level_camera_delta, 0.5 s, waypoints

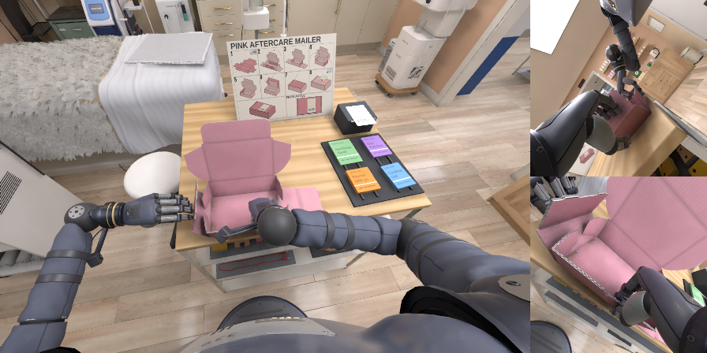R -19 574 242, -1 100 -7, -24 6 97, 0, tips 15 32 123, 20 45 123, 5 43 122, -12 43 120, -27 49 109. L -227 542 254, 67 68 30, -73 67 12, 45, tips 15 -17 124, 21 -75 125, 4 -79 126, -12 -78 122, -27 -80 109. Base. Head -8 54. Camera 1481, 0 81 59, 100 0 0

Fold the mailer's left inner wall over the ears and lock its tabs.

R500506506470499496500t497528488i499490495m501490494l500501500 L535490505516501499502t500501500i501497501m500501500r500500500l500500500
